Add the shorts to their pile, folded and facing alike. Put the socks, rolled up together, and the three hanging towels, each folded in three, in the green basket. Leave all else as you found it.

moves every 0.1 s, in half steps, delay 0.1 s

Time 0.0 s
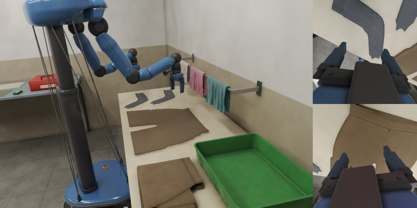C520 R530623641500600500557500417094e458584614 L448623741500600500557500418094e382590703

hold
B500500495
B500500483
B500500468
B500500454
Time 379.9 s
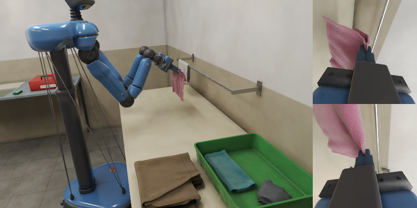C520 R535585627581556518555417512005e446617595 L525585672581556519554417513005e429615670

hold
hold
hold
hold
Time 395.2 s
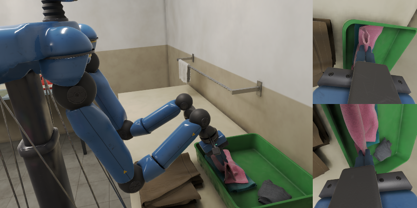C520 R560638447543590509588456517005e471624414 L551637491543590509588456517005e456621500

R532466502502500488500 L533466506502500488500
R532466502502500488500 L533468506502500488500
R532464502500500488500 L533466506502500488500
R534464502500500488500 L533464508502500488500
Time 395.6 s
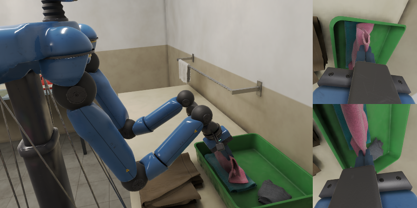C520 R567630447551585510584448516005e475622415 L559630493551585510584448517005e461619500

R534464502502500488500 L531464507504500489500
R534462502502500488500 L533464506504500489500
R534462504502500488500 L533464506502500488500
R536462504502500488500 L533462508502500488500
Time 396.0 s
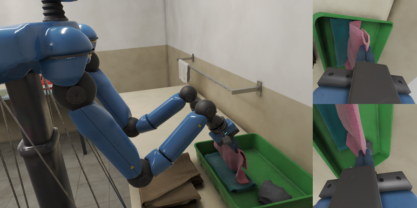C520 R575622447558581511579441516005e480620416 L566623494558581512579441515005e466617499

R534462502502500488500 L533462508502500488500
R534460502502500488500 L535460508502500488500
R536460504502500488500 L535460508502500490500
R534462504502500490500 L533460508502500490500
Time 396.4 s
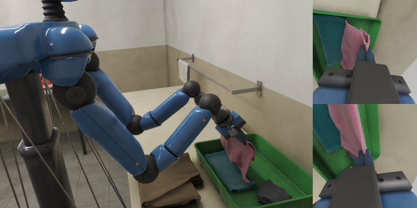C520 R583614448564575512574434515005e486617418 L574614495564575512574434515005e471613499

R522476502501500494500 L519476505
L506492503
hold
hold
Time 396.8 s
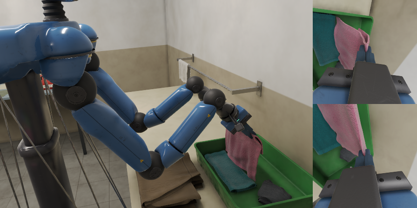C520 R587610449567573513572432515005e488615419 L578610496567573512572432514005e473612499

hold
hold
hold
hold
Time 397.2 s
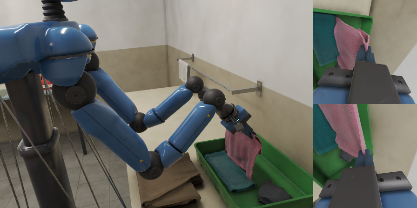C520 R587610449567573513572432515005e488615419 L578610496567573513572432514005e473612499

R496508497 L498506502502498500500
R496516497 L495514503
R496520497500502502500 L493520503
R494522497501502504500 L493522503500500502500
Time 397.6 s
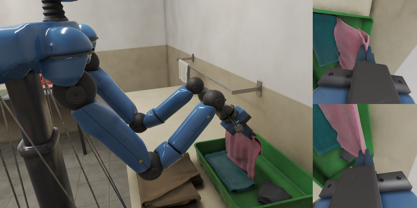C520 R587612449567573513572432515005e487616418 L577612496567573513572432514005e472613499

R489526496499500506500 L487524502499498506500
R483528493497500508500 L482528499501498508500
R475532492497502508500 L474532498501500508500
R467534490498502510500 L466534496498500510500
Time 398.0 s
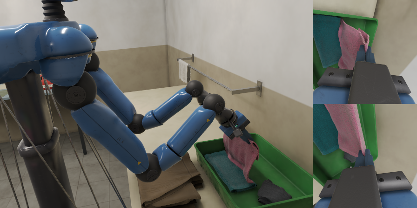C520 R584617448563576513575436515005e484618417 L575617496563576513575435515005e469614499

R461536489498500510500 L460534495498500510500
R461534489496500510500 L460534495498498510500
R461534489496500511500 L460536495498498512500
R463534490498502512500 L462532495498500510500
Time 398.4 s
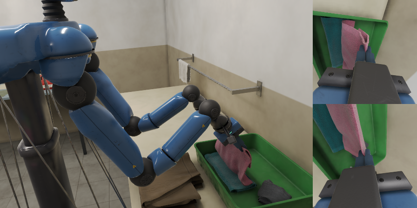C520 R576625447558581512579441516005e479621415 L567625494558581512579441516005e464618499

R465532490498502510500 L464532496498500510500
R467530490496500510500 L466530496498500510500
R467528490496500510500 L466528496500500510500
R469528491496502510500 L468526496500498510500
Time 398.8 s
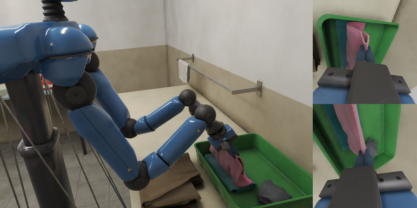C520 R569631445552585511583447517005e474623414 L560631493553584510583446516005e459620500

R469528491498502510500 L468528496498498512500
R469526493498500510500 L468526496498500512500
R469526491496500511500 L468524496498500510500
R473522491496500510500 L470522497498500510500
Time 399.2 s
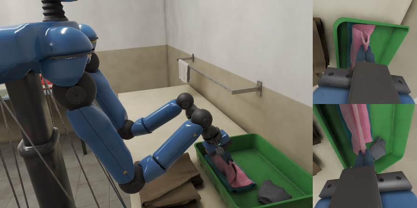C520 R563637444547588510586452517005e470624412 L554636492547588510586452517005e456622500

R481514495 L480514499
R490506496499502504500 L492506501
hold
hold
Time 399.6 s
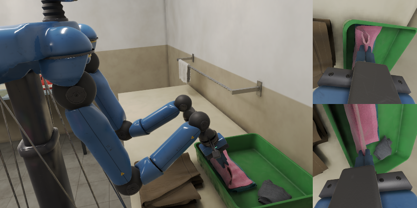C520 R560639444544589509588455517005e469625412 L551639491544589509588455517005e455622500

hold
hold
hold
hold
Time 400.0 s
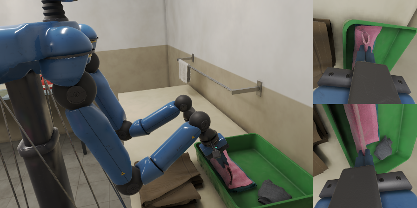C520 R560639444544590509588455517005e469625412 L551639491544589509588455517005e455622500

hold
R503514496497500504500 L498514502499498504500
R505528497497498506500 L500528502499498506500
R506532499497498508500 L502532502499498508500
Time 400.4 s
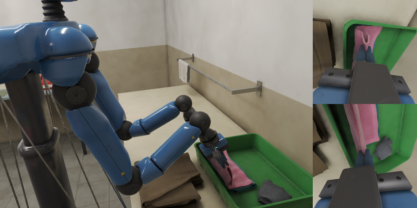C520 R560641444542590509588457517005e470624412 L551641491543590509588456518005e455622500

R506530499497500508500 L504530503499498508500
R508528499497500506500 L507528505499500508500
R510526500497500506500 L507526505499500508500
R514522500497500506500 L511522504
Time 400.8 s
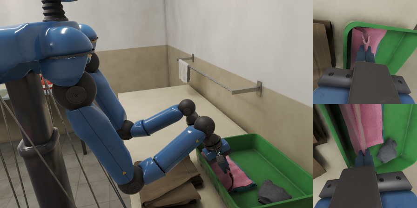C520 R562647444539592508590461519005e472624413 L553647492538592508590461519005e457621500

R520520501499500506500 L517520505501500506500
R522520502499500506500 L521520508
R524520502497500506500 L523518508499498506500
R524518504497502506500 L523518508499498506500
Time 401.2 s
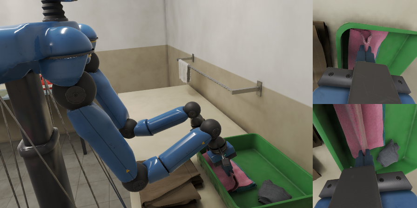C520 R567651445535593507591464520005e476622414 L557651492535593508591464519005e462619500

R524516504 L523516508499500504500
R524516502499500504500 L523516508499500504500
R524516502499500506500 L523514506499500506500
R524516502497500506500 L523516506499500506500
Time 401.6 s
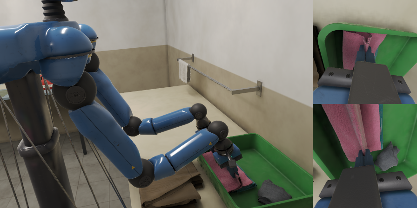C520 R573655446532594507592467519005e482619416 L563655494532594507592467519005e467616500

R524514502497500506500 L523514508499500506500
R522512502 L523512508
R522510502499500504500 L521510508499500504500
R520510501 L519510507499500504500
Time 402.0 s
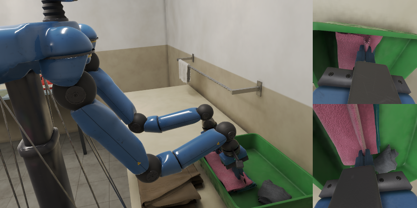C520 R578658447529595506593470520005e488616417 L568658495529595506593470519005e473612501

R520508501497500504500 L517508507
R518508501 L517508505
R518506501 L517508505499498504500
R516506501500502502500 L515504507
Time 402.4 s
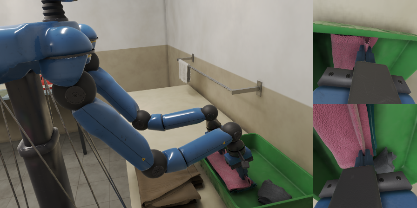C520 R582659448527596505594472520005e492613419 L573659495528596506594471519005e478609501

R514504500 L513504506
R508502499
hold
R498502498
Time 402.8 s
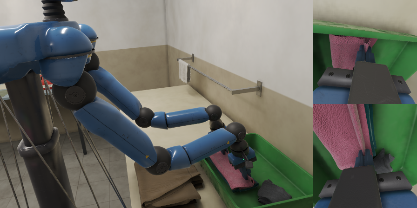C520 R585660449527596505594473519005e494611419 L575660496527596506594472520005e480607501

L498502502502500502500
L498502502
hold
R498502498498500502510 L498500502500500502510
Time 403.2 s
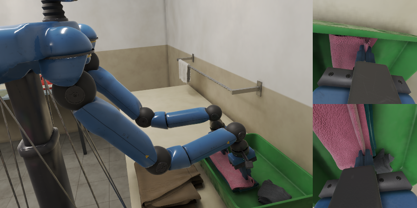C520 R585660449527596505594472519005e494611419 L575660496527596506594473520005e480607501

R498502498498500502505 L497500504500500502505
R498502498500500502514 L497502504500500500514
R498502500 L500502502
R500500502500500500513 L502498498500500500510
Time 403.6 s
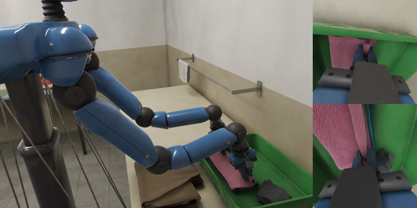C520 R585660448526596505594473520012e495611419 L575660497527596506594473520010e480607501

R502498502 L502496498
R504496503 L504496501500500500516
R510494504 L510494502
R516492503 L516492503
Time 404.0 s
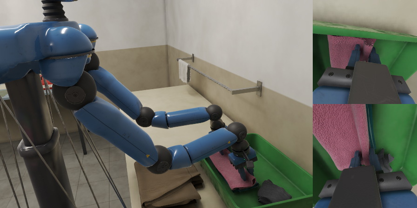C520 R586660449526596505594473520025e496610420 L576659497527596506594473520026e482605501

R520492503500500498500 L519494505
R522494504500500498503 L521494506500500498500
R522494504501500496500 L522494504501500496500
R521492506501500496505 L522492504501500496503
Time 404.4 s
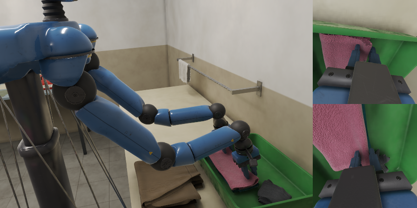C520 R591658450527596505594472520025e499607421 L581658498527596506594472520026e485602501

R517490505501500494500 L520488503501500494500
R514482502501500492505 L513484504501500492505
R508472501502500490500 L510470504502500490500
R506458501502500488509 L506458501502500488509
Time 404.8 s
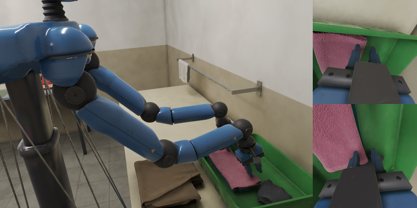C520 R594655450532595506593467519032e500607421 L585655498532595507592467519031e486601501

R496444499505500485500 L496446497505500483500
R486434498506500479509 L486436498506500479509
R476428496504500478500 L475426494504500478500
R470424495504500478510 L468422495504500478510
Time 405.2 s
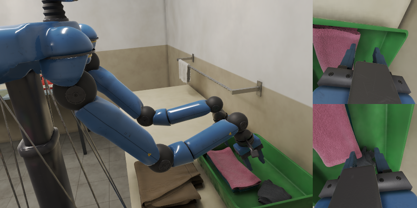C520 R593643450544589509587455518050e493612419 L583642498545589510587454518049e478608501

R469426493504500476500 L468426495506500477500
R469430493506500475510 L471430493506500475510
R469432493507500473500 L469432493507500473500
R471438493504500474500 L470438495506500475500
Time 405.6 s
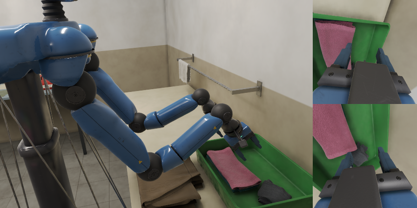C520 R586626449560579512577439516070e483618417 L576626497560579513577438516069e468615500

R482462497503500484500 L480462497503500484500
hold
R502502500
R502502500
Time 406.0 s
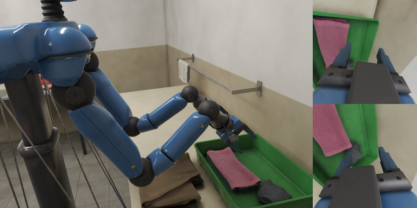C520 R583619448568572514571431515070e480620416 L573619496568572514571431515069e465617499

hold
hold
hold
hold
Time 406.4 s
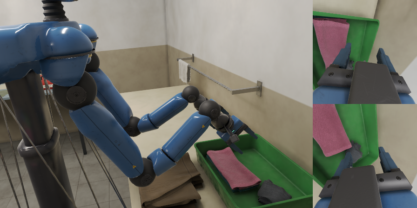C520 R583620448568572514571431515070e480620416 L573620496568572514571431515069e465617499

R500500500
hold
hold
hold
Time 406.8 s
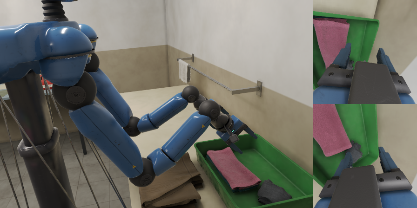C520 R583620448568573513571431515070e480620416 L573620496568572514571431515069e465617499

B500501500
B500504500
B500508500
B500513500
B500518500
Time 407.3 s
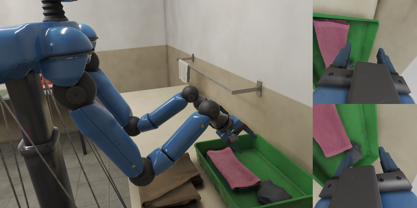C520 R583620450567573514571431515070e480620419 L573620498568572514571431515069e464617503

B500522500
B500526500
B500530500
B501534500
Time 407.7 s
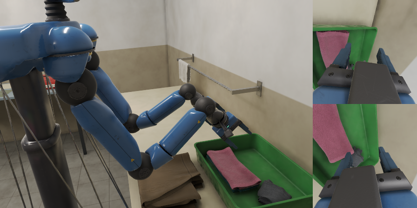C520 R580620460568573514571431515070e477620430 L570620508568572514571431515069e462617514

B501538500
B500542501
B500545501
R498498502 B500548500
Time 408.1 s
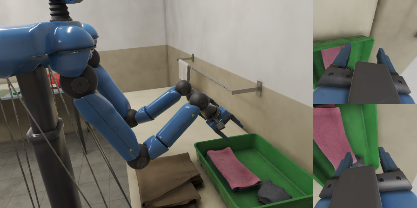C520 R577620478567573514571431515070e474620448 L567620526568572514571431515069e458617532

B500551500
B500555500
B501557500
B501559500
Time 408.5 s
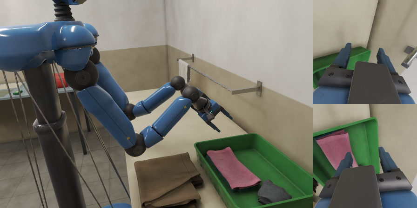C520 R572620500568572514571431515070e469620471 L562619548568572514571431515069e454617555

B500561501
B500564501
B501566501
B501567500
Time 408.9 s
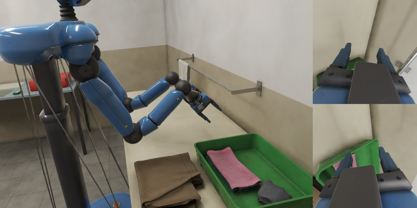C520 R566620528567573514571431515070e463620499 L557620576568572514571431515069e448617582

B500567500
B500569500
B501569501
B501569501
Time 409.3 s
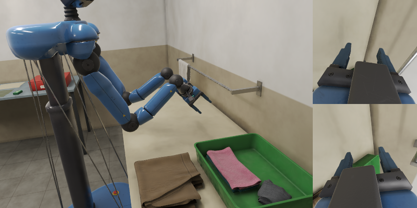C520 R560620557567573514571431515070e457620529 L550620605568572514571431515069e442617612

B500570501
B500570500
B500569500
B501568500
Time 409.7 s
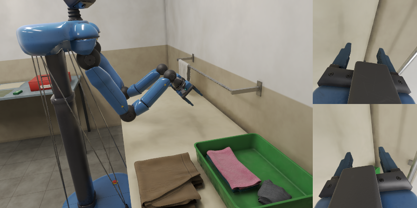C520 R554620588567573514571431515070e451620559 L544620636568572514571431515069e435617642

B501567501
B501565501
B500563500
B500562500
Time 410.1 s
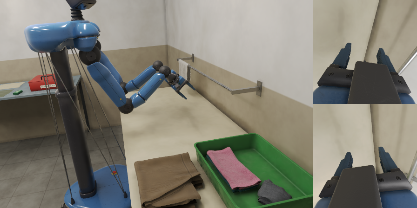C520 R548620617567573514571431516070e445620587 L538620665568572515571431515069e429617671

B500560500
B500557501
B500555500
B501552500
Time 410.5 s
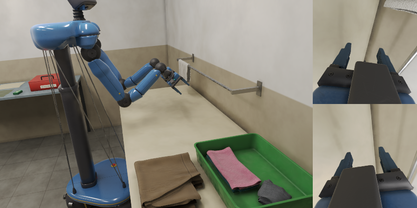C520 R542620643567572514571431516070e439620613 L532620691568572515571431516069e423617696

B501549500
B500545501
B500542500
B500538500
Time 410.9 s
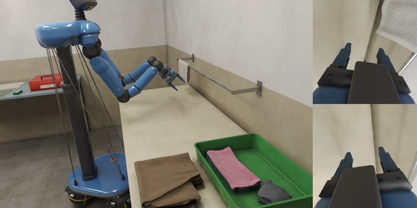C520 R538620664567573514571431516070e435620633 L528620712568572515571431516069e419617716

B500534500
B500531501
B501527500
B501522500
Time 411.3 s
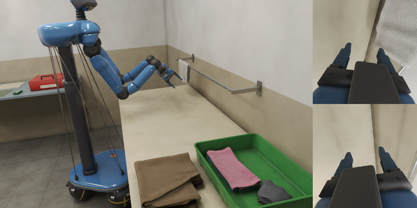C520 R535620678567572514571431516070e432620646 L524620726568572515571431516069e416617730

B500518500
B500514500
B500509500
B500504500
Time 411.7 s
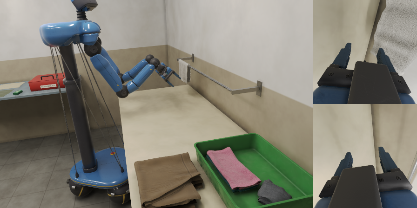C520 R533620686567573514571431516070e431620652 L523620733568572515571431516069e415617736

hold
hold
hold
hold
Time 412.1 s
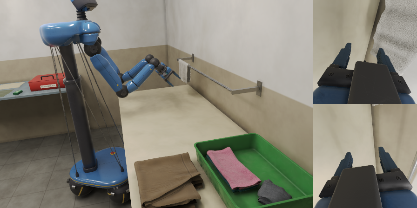C520 R533620686567573514571431516070e431620653 L523620734568572515571431515069e415617736

hold
R497480530500500500503 L500480524500500500503
R496462556500500498504 L502462547500500498505
R501456567 L505458556500502498500
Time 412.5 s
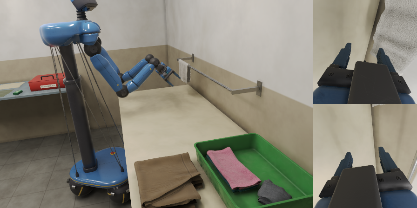C520 R533617690568572514571431516071e433618656 L523617737568572515570431515069e416616738

R505460566500502498503 L508460556500502498507
R511460563 L515462553
R516464558 L520464550500500500503
R524468551 L527468545
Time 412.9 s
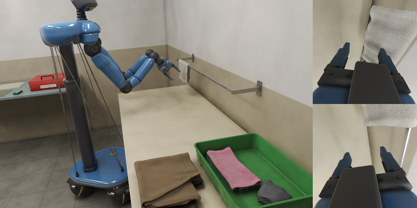C520 R535608704569571514570430515077e439612665 L526608749569571514570430515080e422613743

R530472548500500498503 L531470542500502498500
R537474543 L536474541
R542476540 L540476539
R546476538 L546478538
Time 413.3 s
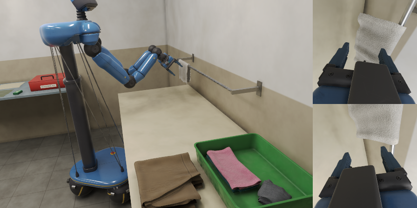C520 R542602714569571514569430515080e447604672 L533602758569571514569429514079e429607747

R550480541 L552480539
R553482544 L554482542
R552486541 L552484541
R530490524 L530492526
